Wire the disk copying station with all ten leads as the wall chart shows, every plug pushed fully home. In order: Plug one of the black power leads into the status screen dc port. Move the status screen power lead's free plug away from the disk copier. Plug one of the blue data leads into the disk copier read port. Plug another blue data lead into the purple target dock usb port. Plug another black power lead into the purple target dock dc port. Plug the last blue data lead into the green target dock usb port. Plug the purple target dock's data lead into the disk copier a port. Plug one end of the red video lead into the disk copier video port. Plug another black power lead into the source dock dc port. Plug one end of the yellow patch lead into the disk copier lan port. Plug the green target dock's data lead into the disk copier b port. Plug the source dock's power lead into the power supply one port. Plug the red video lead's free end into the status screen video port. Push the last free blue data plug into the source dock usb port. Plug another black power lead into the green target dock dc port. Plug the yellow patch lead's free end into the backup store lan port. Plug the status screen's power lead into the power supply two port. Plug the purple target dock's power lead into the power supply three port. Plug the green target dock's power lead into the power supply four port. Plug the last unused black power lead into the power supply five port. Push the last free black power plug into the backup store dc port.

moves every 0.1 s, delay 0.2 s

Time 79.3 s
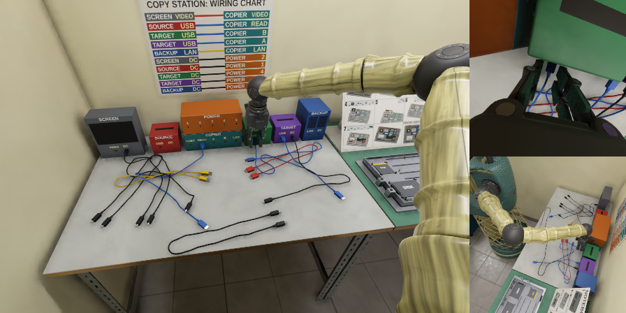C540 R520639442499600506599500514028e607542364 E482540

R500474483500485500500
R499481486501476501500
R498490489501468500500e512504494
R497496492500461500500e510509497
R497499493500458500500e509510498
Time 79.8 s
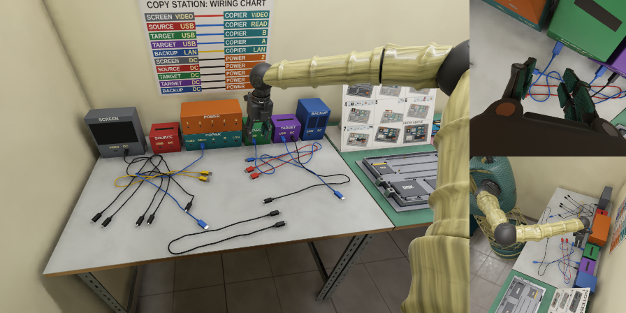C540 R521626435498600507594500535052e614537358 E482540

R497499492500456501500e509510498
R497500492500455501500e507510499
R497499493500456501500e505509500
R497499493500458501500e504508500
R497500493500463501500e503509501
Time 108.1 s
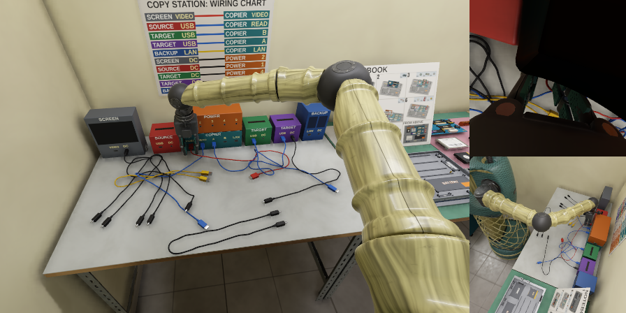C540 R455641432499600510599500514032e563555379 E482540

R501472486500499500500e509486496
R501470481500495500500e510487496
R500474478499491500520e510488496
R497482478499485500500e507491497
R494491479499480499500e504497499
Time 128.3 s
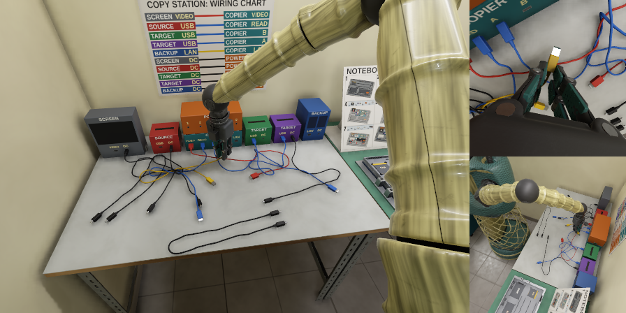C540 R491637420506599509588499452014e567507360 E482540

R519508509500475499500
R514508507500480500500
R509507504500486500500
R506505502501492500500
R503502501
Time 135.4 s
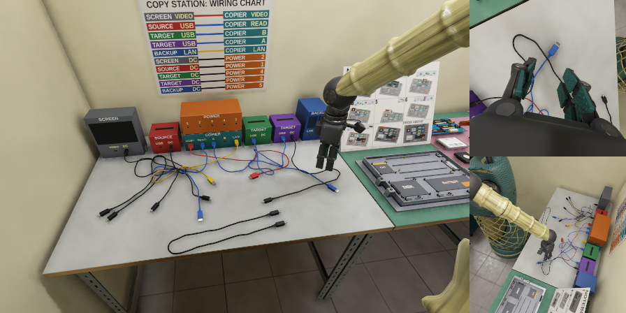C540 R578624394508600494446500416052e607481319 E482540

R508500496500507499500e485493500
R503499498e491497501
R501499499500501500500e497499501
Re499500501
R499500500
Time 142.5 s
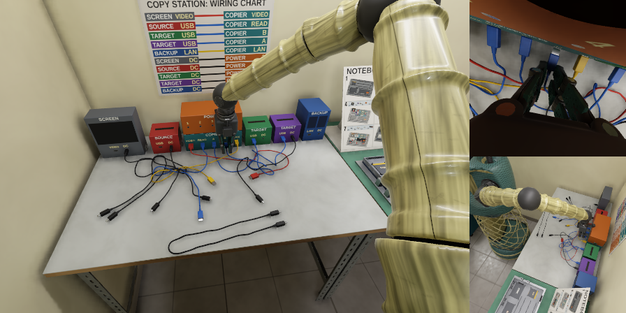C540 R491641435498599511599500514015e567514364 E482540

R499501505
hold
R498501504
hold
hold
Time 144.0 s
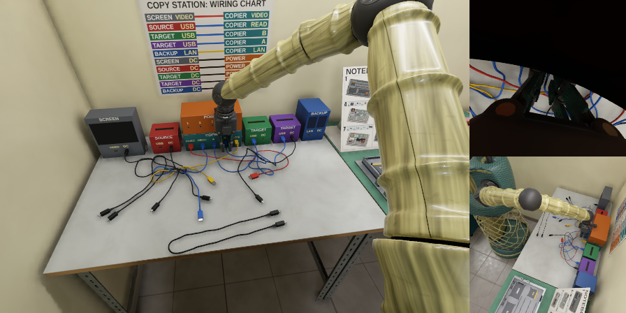C540 R490641438498599510599500514015e566516366 E482540

hold
hold
R499501506502500500500
R499501503
R499500501501500500500
R499500500500500500513
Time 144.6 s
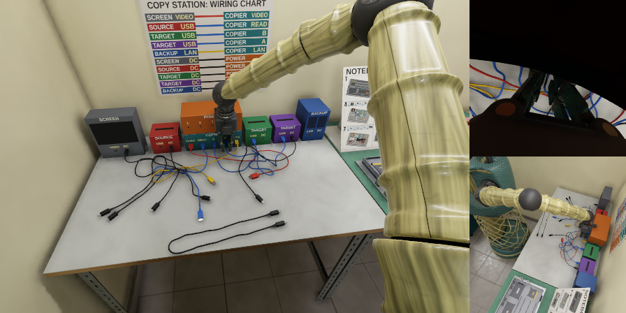C540 R490641438498599510599500514015e566516366 E482540

R500500499
hold
R500499499500500500500
hold
R500495498
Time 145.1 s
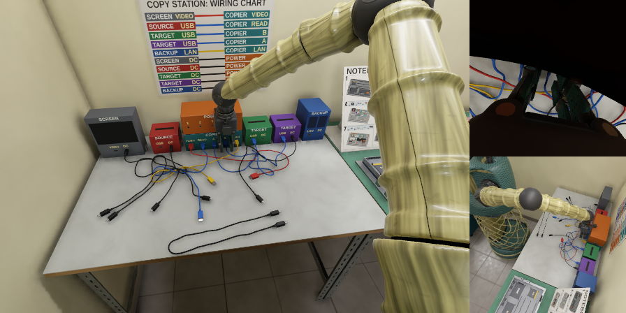C540 R490641437499599510599500514028e566515365 E482540

R500488496e507495496
R501478490
R500472485500498500500
R497471480500494500500
R493474478499490500524
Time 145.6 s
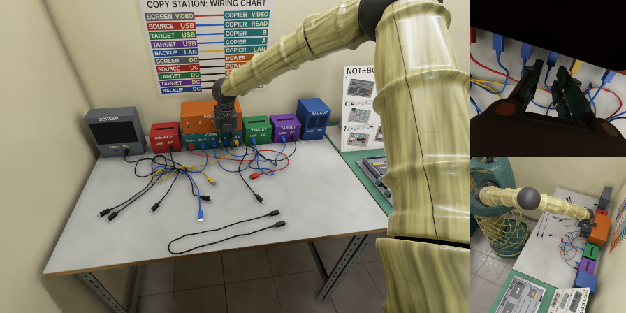C540 R491636435498599510599500514028e568512363 E482540

R489483478499485500500e510493494
R485492479499480500500e508501499
R479498477499473499500e505506503
R474500473499467499500e503508505
R470500469499462500500e501509506
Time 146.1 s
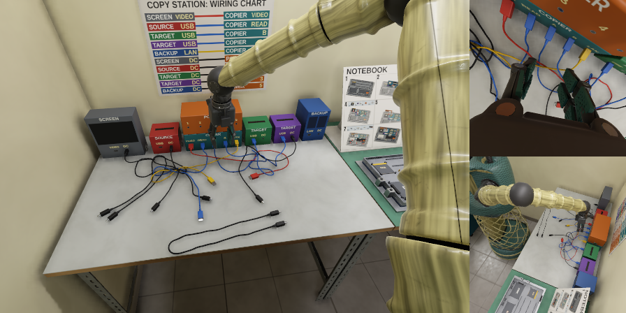C540 R486625424496599510593500536052e573506358 E482540

R467500465499458500500e499511507
R465500464499455500500e496513509
R464500463499454500500e492514510
R464500463500454499500e489514510
R464500462500454499500e485515511
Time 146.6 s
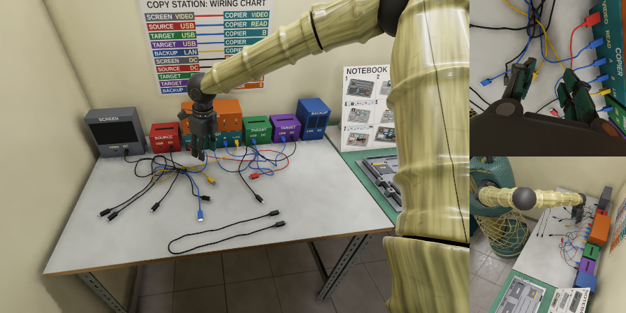C540 R470625407492600504546500589052e572511361 E482540

R464500462499454500500e482514511
R465500463499454500500e479513510
R467500465500456500500e477513509
R469500467500459500500e476512508
R473500471500465500500e477511506
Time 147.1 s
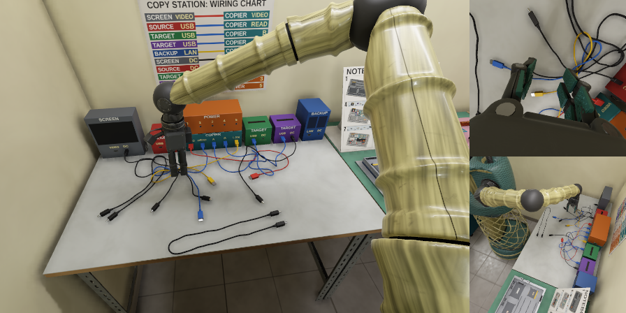C540 R451625387493600497463500593052e563518367 E482540

R477500475500470500500e479510505
R481500481500476500500
R486500486500481500500
R490500490500487500500
R493500493499493500500
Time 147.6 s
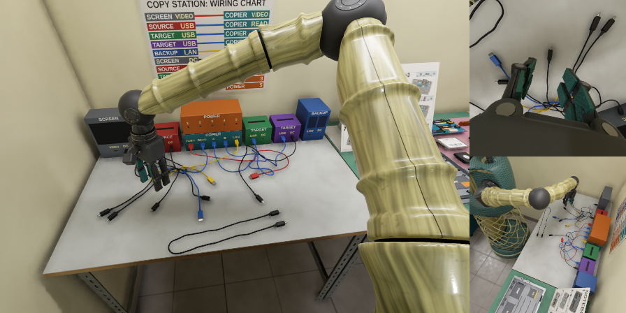C540 R438625372497600494415500553052e551522370 E482540

R497500497499497500500
R499500499500499500500
R501499500
hold
hold
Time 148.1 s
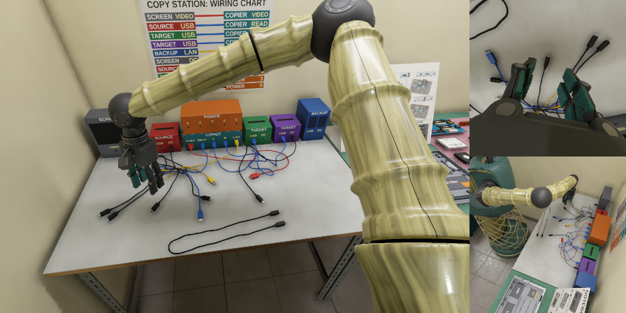C540 R434625369498600493409501541052e548523370 E482540

hold
R500506501500500500474
R501513502e500509504
R503525503e500516507
R505534504
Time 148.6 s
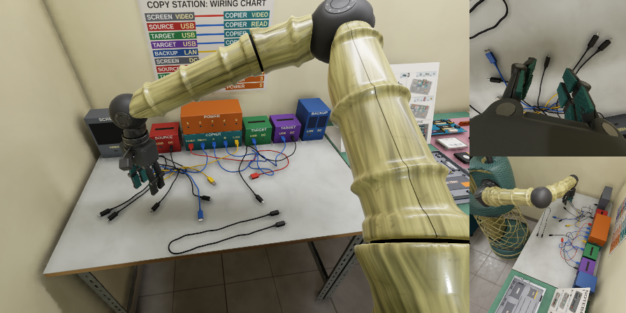C540 R435626370498600494409500541047e548523370 E482540

R504536504
R503534503
R502528503e497516506
R501521501e498513505
R500513500
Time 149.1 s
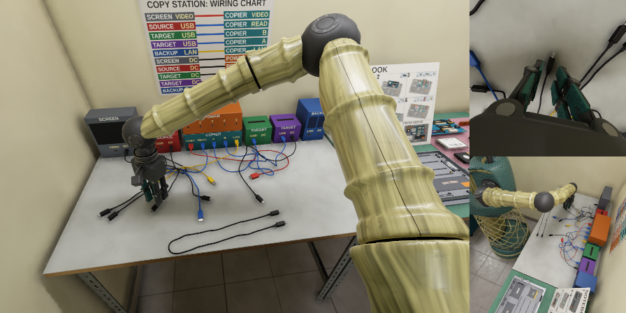C540 R437644372498600493409501541026e547532374 E482540

R500507499
R500504499
hold
hold
R500502500499499500490
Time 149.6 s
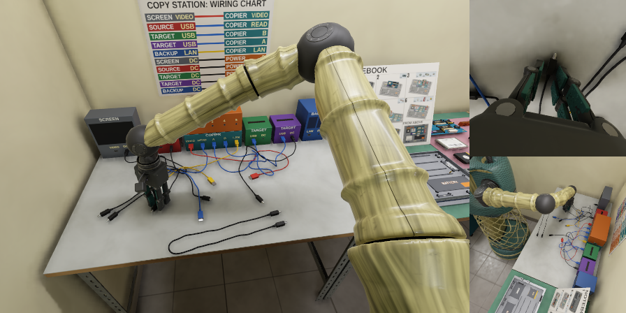C540 R437649372497600494409500541026e545536375 E482540

R500502500499499500490
R501502499500500500486
R500502499
hold
hold
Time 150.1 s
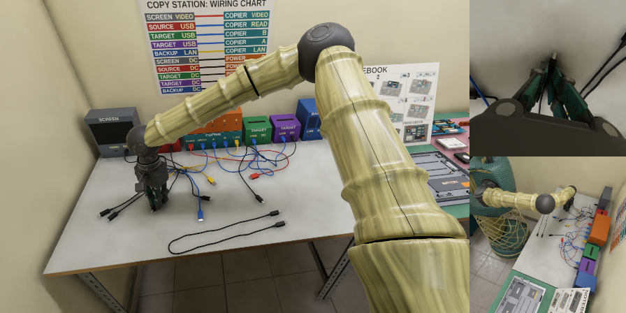C540 R437649372497600494409500541011e546536375 E482540

R500499499500500500497
R500493499
R500483500500501500500
R501473502500504500500e507487495
R501471504500509500500e509486495
R502477506500513500500
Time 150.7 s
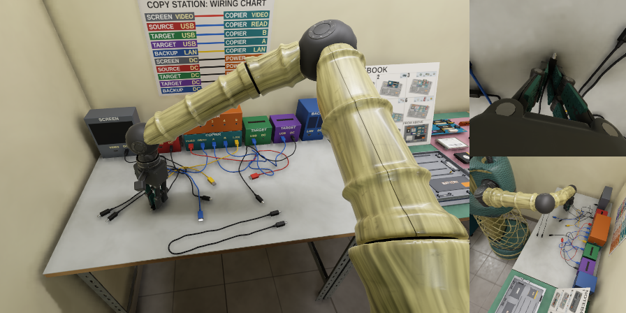C540 R437646372497600494409500541011e546534374 E482540

R503485508500519500500
R503492510500524500500
R504494512500530500500e503489495
R506495515500536499500e503488494
R507495517500540500500e502483492
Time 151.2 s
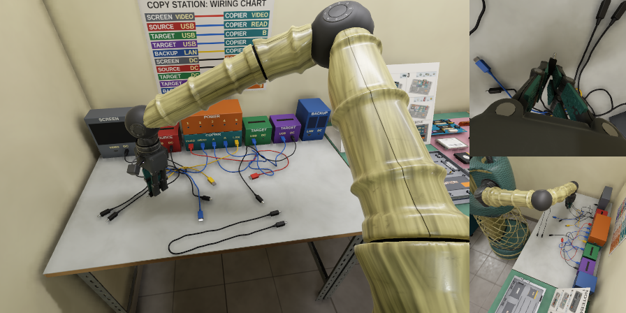C540 R438635375495600495425500566011e550526371 E482540

R507494518500543500500e500481491
R507493519500545500500e498480490
R507494520500546500500e496479489
R508493521501546500500e494479488
R509492522501545500500e493480488
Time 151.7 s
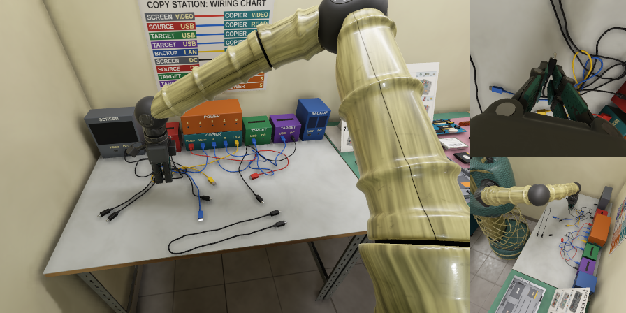C540 R442632385493600499490501599011e550517367 E482540

R510491526500544500500e493481489
R512490531500544500500e493483490
R513489534500541500500e494486491
R514489535500537500500e494490492
R514488534501532500500e495492494
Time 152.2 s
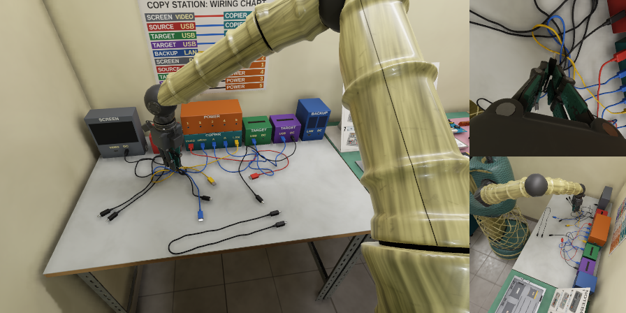C540 R447628398495600504567501574011e547507361 E482540

R513489532501527499500e496495497
R511490529500522499500
R509492525500517500500
R508494519501512500500
R505495512501507500500
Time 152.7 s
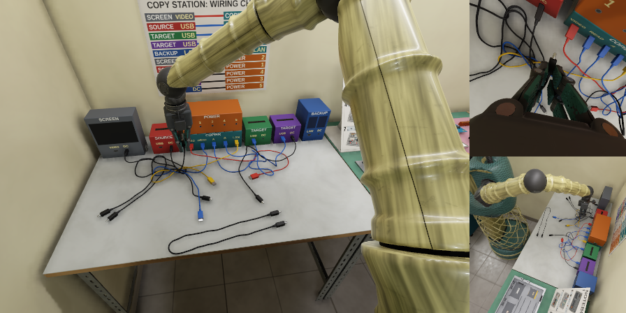C540 R454622416498600506596500527011e545504359 E482540

R503497506500503500500
R501499502500501500500
hold
hold
hold
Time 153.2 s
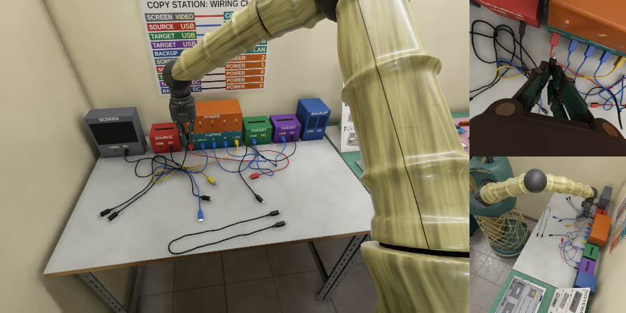C540 R456621422498600506599501514011e545504359 E482540

hold
R499500504500500500494
R498500508500500499494
R497500513500501499494
R497500517
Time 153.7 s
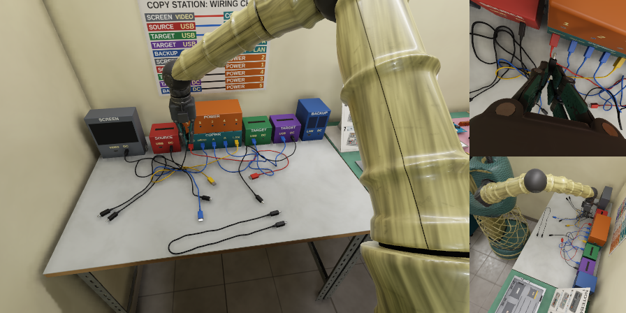C540 R456620423499600507599500514011e544504359 E482540

R497500517499500500500
R498500514e499511507
R498500511501500500500
R499500509
R498499506
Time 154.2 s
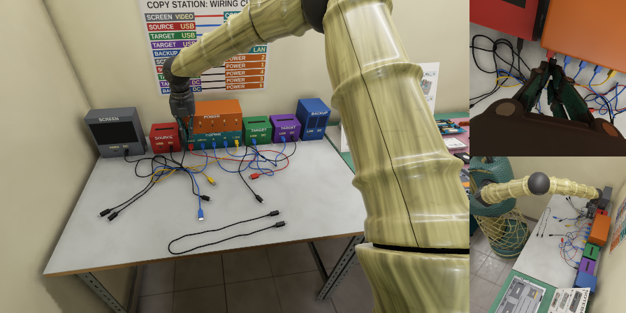C540 R455621431499600505599500513010e542509362 E482540

R499500506
hold
hold
R499500505
R499500506
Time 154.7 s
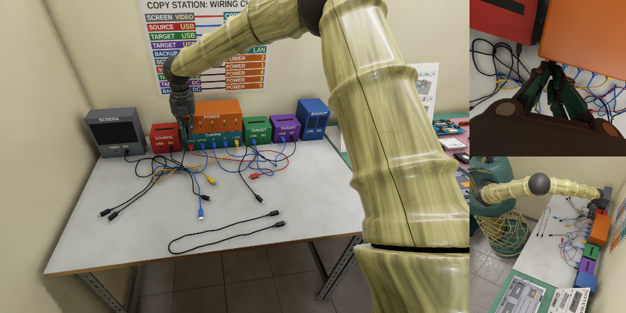C540 R454621433500600506599500513010e541511363 E482540

R499500507502500501500
R499501508
R499501508
R499501509
hold
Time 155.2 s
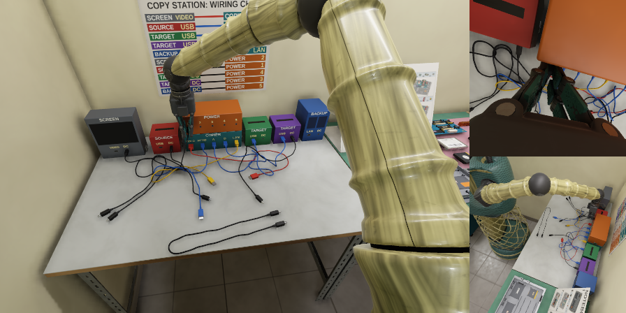C540 R454621434499600506599500513010e540511364 E482540

R499501509
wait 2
R499501507
R499501504502500500500
R499501502501500500500
R500501500500500500513
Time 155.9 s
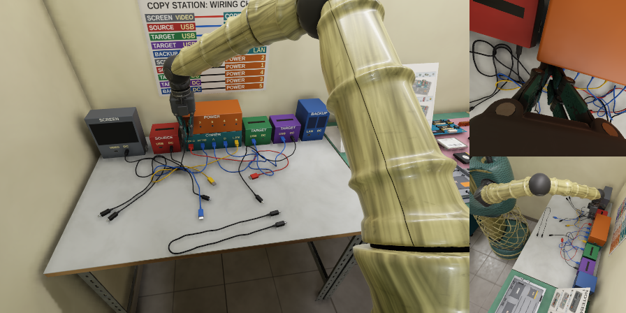C540 R454621434500600505599500514010e540512364 E482540

hold
hold
hold
R499498499
R500494497
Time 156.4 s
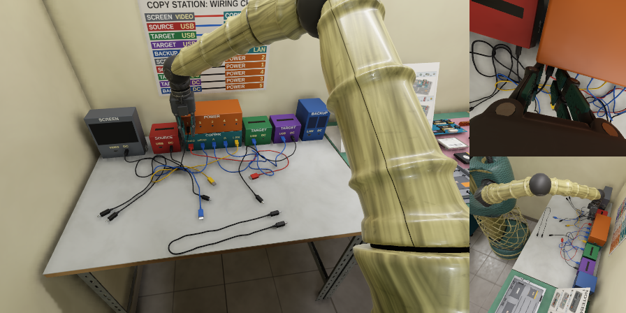C540 R454621434500600505599500514024e540511363 E482540

R501489494
R503481489500499500500e510488493
R506476484500497500500e515484490
R512478481500492500500e521484490
R517483481500486500528e527486491
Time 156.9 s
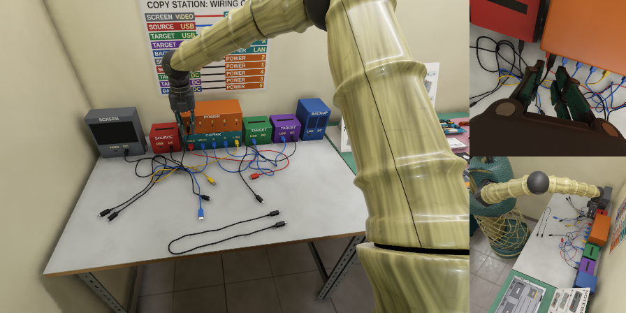C540 R455615430500600505599500515024e542508361 E482540

R524491485500480500500e534493496
R528497488500475500500e540500499
R535500489500469500500e548505499
R541500487500464500500e556509498
R549499485500459500500e566513496
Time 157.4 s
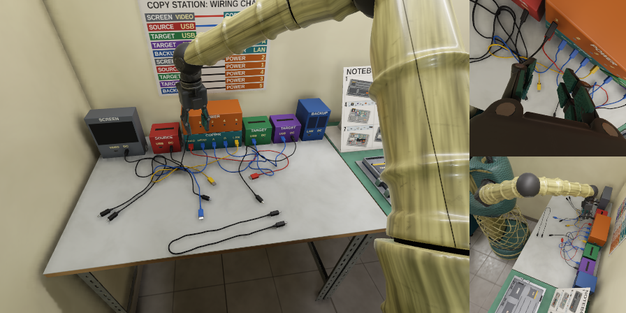C540 R467609422497600506588500548052e558502358 E482540

R553500483500456501500e570518493
R554500483500454501500e570522491
R552500483500454501500e566525489
R549500484499456501500e559525487
R546502485499460500500e551526487
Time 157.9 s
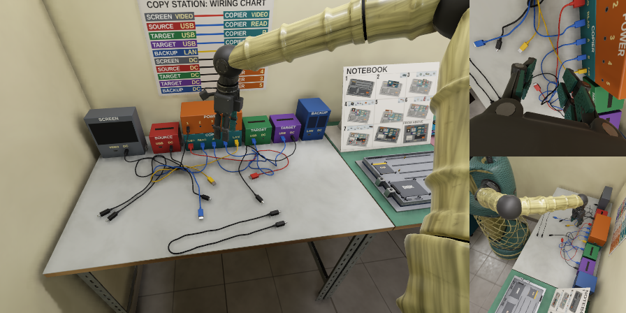C540 R494609414492600503528499596052e593510355 E482540

R540506487499465500500
R533512490499470500500
R526519492499477500500
R520524493499483500500
R513526495500488500500e511517501
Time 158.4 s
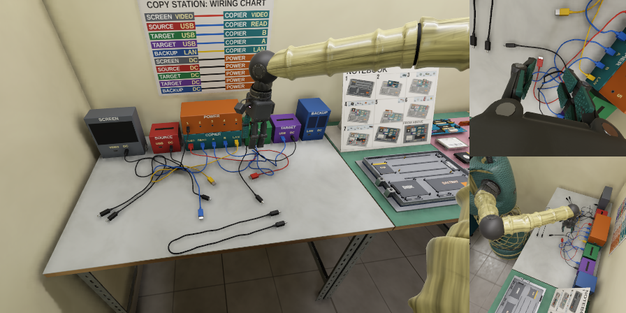C540 R516612407490599497463500593052e619523348 E482540

R507523498500493500500e505513503
R502516499e501507503
R500510499e499504502
hold
R500501500
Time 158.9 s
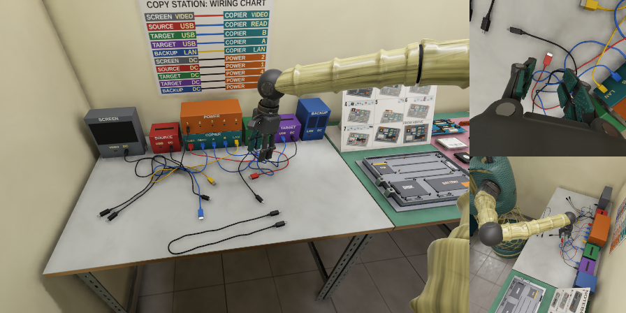C540 R521624405491599495449500586052e624530348 E482540

hold
R499500500
R498499499500500500475
R497500494500501500500
R497500489500503499500
R495501482500505499500
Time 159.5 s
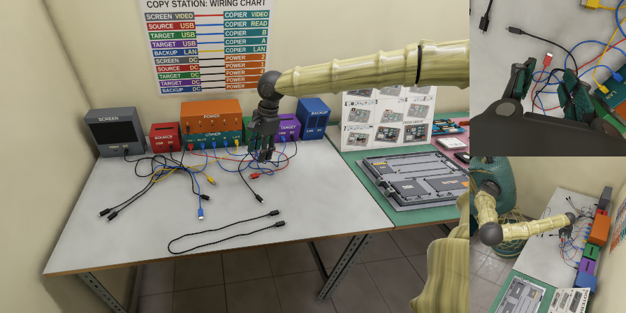C540 R521624405491599495449500586051e624530348 E482540

R494502477500506500500
R494505480500505500500
R496510488500504500500e502503501
R498520495e499510506
R499529499
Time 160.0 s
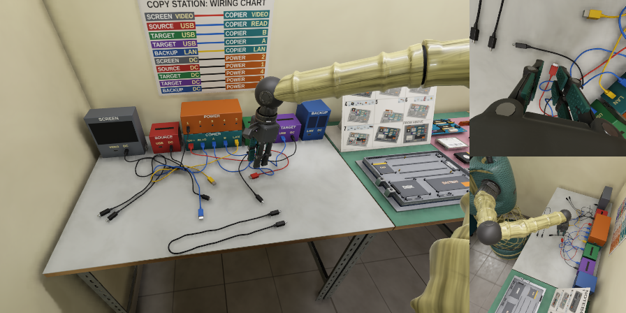C540 R519626397491599496457500590027e625528347 E482540

R500532500
R499529502
R497521505
R495513509
R494507512
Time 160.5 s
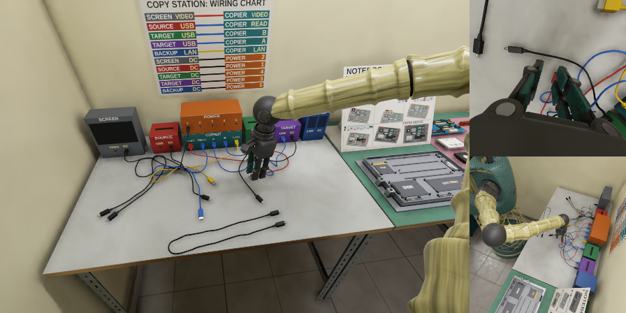C540 R518640396491599495458500591027e622533351 E482540

R494503513
R495503509
R497505504e497505504
R499508501
R500510500
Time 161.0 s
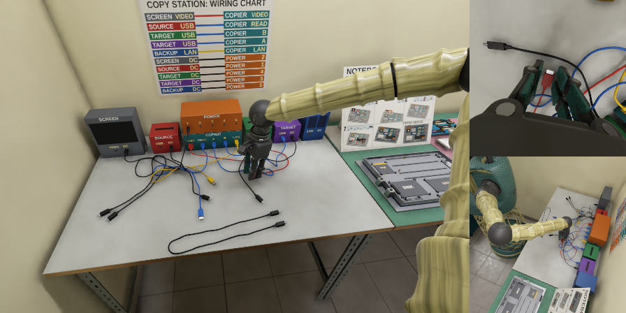C540 R515644401491599495458500591027e617534355 E482540

R501508500
R503504501
R508501503
R513501505
R517501507
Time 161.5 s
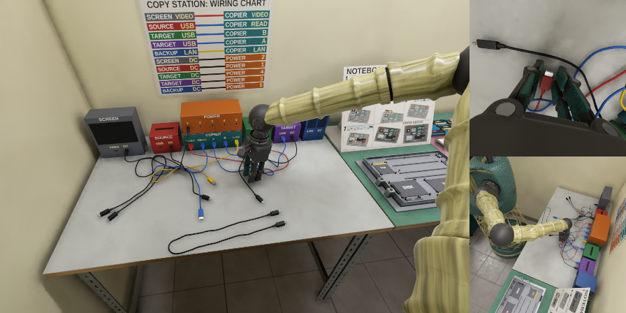C540 R516648402491599496458500591027e617536356 E482540

R518501508
R514502507e511507495
R509502505
R505502503
hold
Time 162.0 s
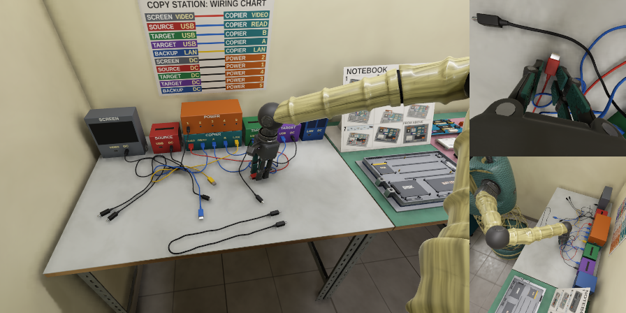C540 R523648405490599496458500591027e622538353 E482540

hold
hold
R501502501500500500490
hold
hold
R500501500500500500496
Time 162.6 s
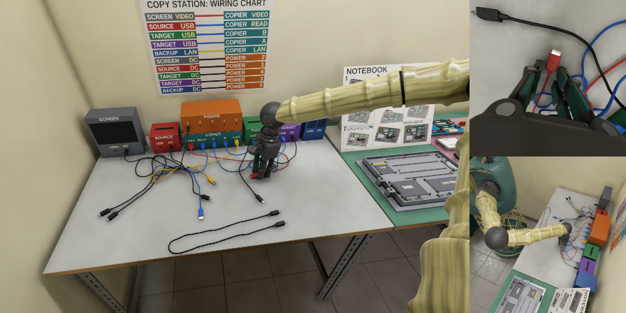C540 R525648406491599496458500591026e623538353 E482540

R500498499
R498493497
R495482494500501500500
R491469491500502500500
R486466489500505500500e498485495
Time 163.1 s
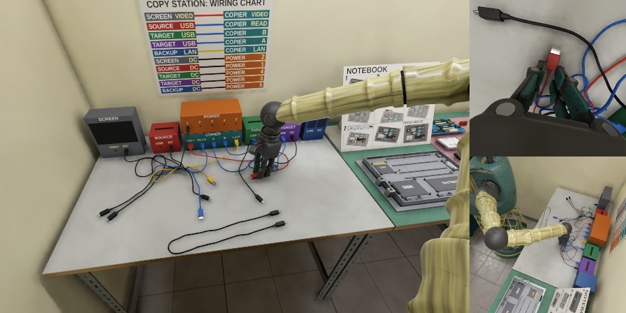C540 R524647405491599496458500591019e623538352 E482540

R480472489500509500500e492485499
R473483491500514500500e483484505
R466492494500520500500e474484510
R459498494500525500500e464482514
R452500494500530500500e455479516
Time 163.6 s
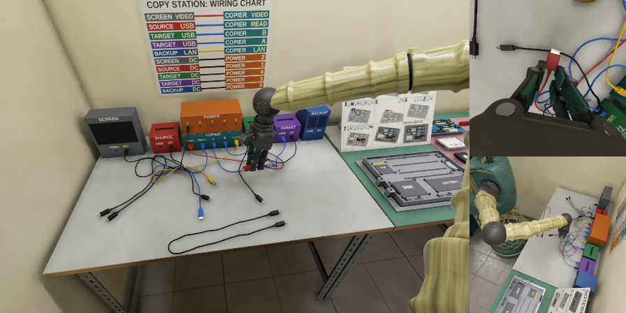C540 R516633401490599497471500596019e620530351 E482540

R444499494500535500500e445476517
R439500493500538500500e436474516
R436500492500539501500e430474512
R434499492501539501500e426475509
R434499492501537501500e423478505
